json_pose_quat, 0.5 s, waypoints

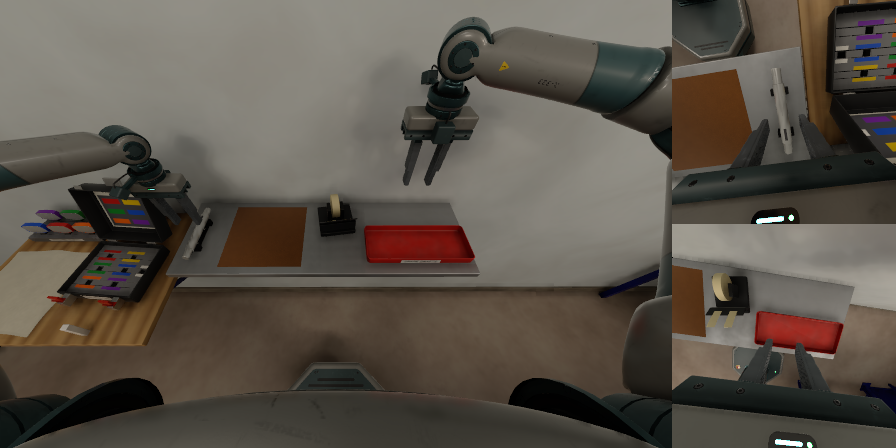R 562 -200 1143, 0 0 -100, 0 -100 0, 42. L 571 462 970, 0 0 -100, 0 100 0, 55. Base. Head 0 52. Camera 131 1 1509, 62 0 -79, 0 -100 0
{"right": {"position": [0.562, -0.200, 1.143], "rotation": [0.002, 1.000, -0.001, -0.002], "gripper": 0.042}, "left": {"position": [0.571, 0.462, 0.970], "rotation": [0.001, -0.001, 1.000, 0.000], "gripper": 0.055}, "base": [0.000, 0.000, 0.000], "head": [0.000, 0.900]}

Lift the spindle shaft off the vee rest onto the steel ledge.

{"left": {"position": [0.570, 0.460, 0.912]}}
